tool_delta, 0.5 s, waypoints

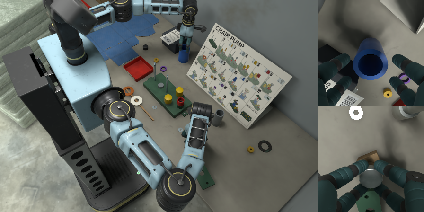R 147 940 452, 0 100 0, 97 0 26, 6, tips 19 -11 130, 19 12 130, -19 11 130, -19 -12 131. L 140 887 978, 0 100 0, -25 0 -97, 57, tips 18 37 131, 19 -37 131, -19 -37 131, -19 36 131. Base. Camera 999, 0 83 55, 100 0 0

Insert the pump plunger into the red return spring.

R571469433500500500494t499508497i500486494m500485493r500514494 L500500500500500500501t500500500i500500500m500500500r500500500 B500500500
